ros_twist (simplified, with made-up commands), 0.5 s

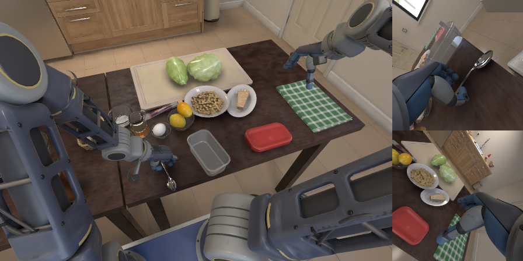R 506 -467 1055, 0 0 -100, 100 0 0, 81, tips 13 -10 103, 18 89 104, 3 90 105, -11 90 102. L 500 -45 785, 0 -2 -100, -7 100 -2, 12, tips 14 -22 90, 15 -57 91, 5 -36 62, -8 -33 55. Camera 133 -26 1436, 58 -21 -79, -34 -94 0

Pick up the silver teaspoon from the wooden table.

right_twist: {linear: {x: 0.000, y: 0.000, z: 0.000}, angular: {x: 0.00, y: 0.00, z: 0.00}}
right_gripper: {position: 0.081}
right_thumb: {thumb_x: 0.000, thumb_y: 0.000, thumb_z: 0.000}
right_index: {index_x: 0.000, index_y: 0.000, index_z: 0.000}
right_middle: {middle_x: 0.000, middle_y: 0.000, middle_z: 0.000}
right_ring: {ring_x: 0.000, ring_y: 0.000, ring_z: 0.000}
left_twist: {linear: {x: 0.000, y: 0.000, z: -0.008}, angular: {x: 0.00, y: 0.00, z: 0.00}}
left_gripper: {position: 0.012}
left_thumb: {thumb_x: 0.000, thumb_y: 0.000, thumb_z: 0.000}
left_index: {index_x: 0.000, index_y: 0.000, index_z: 0.000}
left_middle: {middle_x: 0.000, middle_y: 0.000, middle_z: 0.000}
left_ring: {ring_x: 0.000, ring_y: 0.000, ring_z: 0.000}
